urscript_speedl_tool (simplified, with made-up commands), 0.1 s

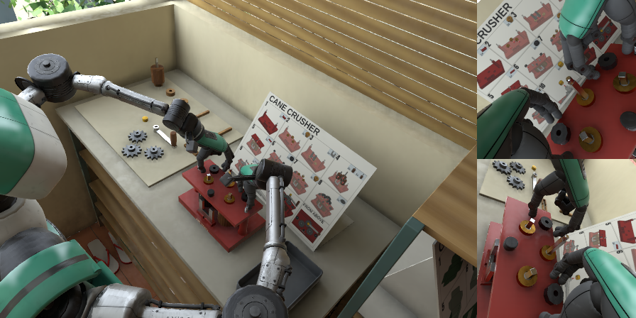R 88 714 613, 0 100 -1, -23 1 97, 47, tips 15 14 124, 24 76 125, 6 76 125, -10 40 62, -21 39 57. L -8 715 716, -1 100 -1, -95 -1 -30, 49, tips 15 -16 124, 23 -79 125, 6 -80 125, -10 -40 61, -22 -39 56. Base. Camera 846, 6 68 73, 100 -9 0

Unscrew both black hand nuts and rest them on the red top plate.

right: speedl(in_tool([0.000, -0.009, -0.103, 0.03, 0.03, 0.17]), a=5)
right: rq_move(132)
right: set_thumb([0.002, 0.020, 0.000])
right: set_index([0.000, 0.000, 0.000])
right: set_middle([0.000, 0.000, 0.000])
right: set_ring([0.000, 0.000, 0.000])
right: set_little([-0.002, -0.003, 0.012])
left: speedl(in_tool([-0.003, 0.000, -0.067, 0.00, 0.00, 0.00]), a=5)
left: rq_move(132)
left: set_thumb([-0.001, -0.050, -0.001])
left: set_index([0.002, 0.019, 0.004])
left: set_middle([0.000, 0.000, 0.000])
left: set_ring([0.000, -0.004, 0.010])
left: set_little([0.000, 0.000, 0.000])
set_base([0.000, 0.000, 0.00])
